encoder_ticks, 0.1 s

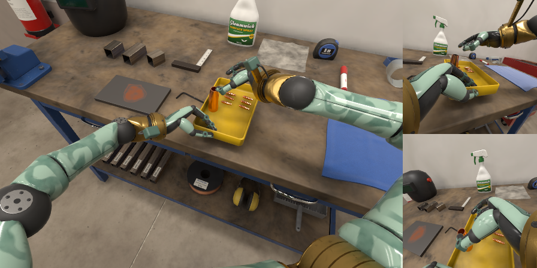R joints 141 73 45 118 54 41 -51, 493 -243 1027, 57 62 -54, 72 -69 -3, 36, tips 13 5 98, 12 70 95, 5 36 63. L joints 95 -2 60 54 24 -38 -40, 414 -180 954, -55 -69 -47, -71 68 -18, 0, tips 13 -30 104, 17 -43 105, 3 -42 104. Torso joints 628. Camera 126 -34 1361, 56 -23 -79, -39 -92 0
3649,2882,2564,3389,2658,2516,1465,36,13,5,98,12,70,95,5,36,63,3134,2022,2733,2662,2322,1614,1591,0,13,-30,104,17,-43,105,3,-42,104,628

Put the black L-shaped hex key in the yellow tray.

3657,2728,2570,3293,2788,2589,1437,23,14,16,90,13,62,92,5,36,63,3134,2022,2733,2662,2322,1613,1591,0,13,-36,102,17,-39,103,3,-41,104,628
